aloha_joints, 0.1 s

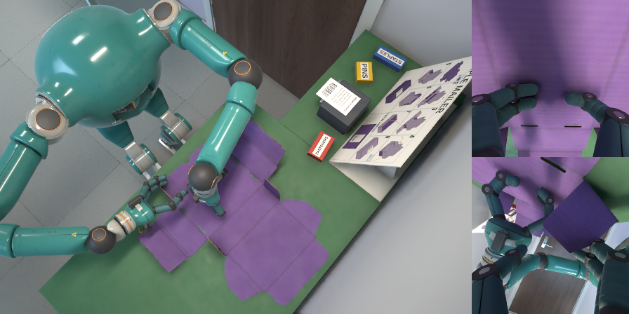R joints 95 94 -65 117 -13 42 -22, 466 -104 99, 1 95 -31, -88 -14 -46, 75, tips 0 -45 145, 12 49 146, -12 44 146. L joints 130 34 -81 77 -79 85 70, 545 -55 2, 0 -7 -100, 100 -2 1, 38, tips 0 29 129, 12 -25 129, -12 -27 130. Torso joints 301. Base. Camera 817 -140 1159, -26 20 -95, 70 71 -4
[2.261, 0.593, -1.416, 1.349, -1.379, 1.482, 1.225, 0.30, 0.000, 0.029, 0.129, 0.012, -0.025, 0.129, -0.012, -0.027, 0.130, 1.657, 1.639, -1.131, 2.042, -0.224, 0.730, -0.383, 0.60, 0.000, -0.045, 0.145, 0.012, 0.049, 0.146, -0.012, 0.044, 0.146, 0.301, 0.000, 0.000, 0.000]

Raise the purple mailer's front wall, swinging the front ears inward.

[2.253, 0.591, -1.421, 1.351, -1.383, 1.475, 1.224, 0.33, 0.000, 0.029, 0.130, 0.012, -0.030, 0.133, -0.012, -0.029, 0.131, 1.657, 1.576, -1.145, 1.918, -0.149, 0.784, -0.331, 0.48, 0.000, -0.045, 0.146, 0.012, 0.041, 0.147, -0.012, 0.044, 0.146, 0.300, 0.000, 0.000, 0.000]
